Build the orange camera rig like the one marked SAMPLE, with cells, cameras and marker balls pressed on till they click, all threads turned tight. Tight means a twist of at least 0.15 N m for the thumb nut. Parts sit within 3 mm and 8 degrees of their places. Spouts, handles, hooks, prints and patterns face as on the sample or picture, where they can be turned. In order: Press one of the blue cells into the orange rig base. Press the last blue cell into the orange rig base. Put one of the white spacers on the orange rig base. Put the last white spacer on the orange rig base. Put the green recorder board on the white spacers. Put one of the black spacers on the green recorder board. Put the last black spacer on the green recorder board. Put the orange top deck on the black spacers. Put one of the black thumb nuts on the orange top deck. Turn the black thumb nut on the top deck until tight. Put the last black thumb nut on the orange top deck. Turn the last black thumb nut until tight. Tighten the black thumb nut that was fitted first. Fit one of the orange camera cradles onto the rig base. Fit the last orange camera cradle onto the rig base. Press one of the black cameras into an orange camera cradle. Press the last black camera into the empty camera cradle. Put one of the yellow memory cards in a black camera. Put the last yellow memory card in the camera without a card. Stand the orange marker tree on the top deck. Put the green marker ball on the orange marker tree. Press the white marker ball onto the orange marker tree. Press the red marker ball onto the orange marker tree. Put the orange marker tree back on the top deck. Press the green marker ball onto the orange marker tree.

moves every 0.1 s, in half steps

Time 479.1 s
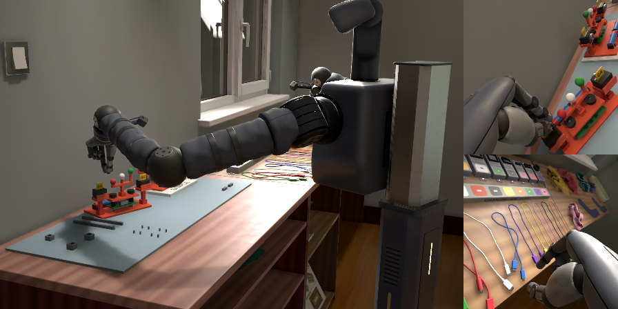C512 R576586797509600503481499598013t515527624i515566626m507544574r490540566l478539560e646566738 L410599655498598520543519412000t514460624i523452625m506451624r490459561l478460555e467575562

L518500563500510500500 B500500525
L518498565500510500500 B500500525
L518498565500510500500 B500500525
L518500563500510500500 B500500525
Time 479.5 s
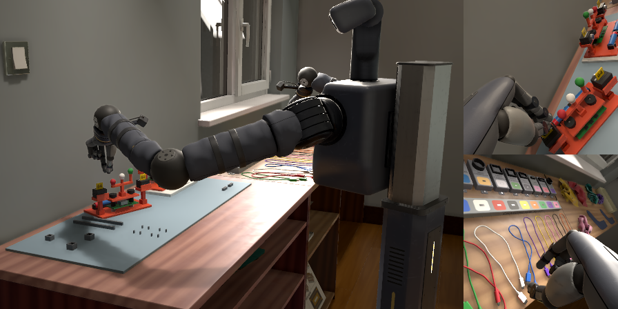C512 R562586795508600503474499596013t515527624i515566626m507544574r490540566l478539560e635566742 L410599655498598520543519412000t514460624i523452625m506451624r490459561l478460555e468577564

R502500500 L518500563500510500500 B500500524
L518498563500510502500i501498500 B500500524
R504500501 L518500563500510502500 B500500523
L516500561500510500500 B500500523
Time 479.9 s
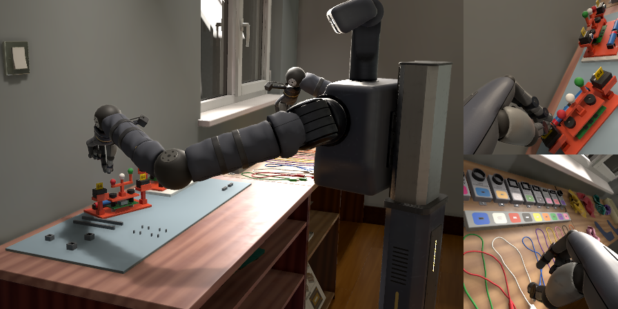C512 R549586792508600504467499594013t515527624i515566626m507544574r490540566l478539560e626566744 L410599656498598520543519412000t514460624i523452625m506451624r490459561l478460555e470577566

R504498501 L516500561500510500500 B500500522
L517498559502508500500 B500500522
R504500501500502500500 L517500557502508500500 B500500521
R506500501 L515500554500508500500 B500500520
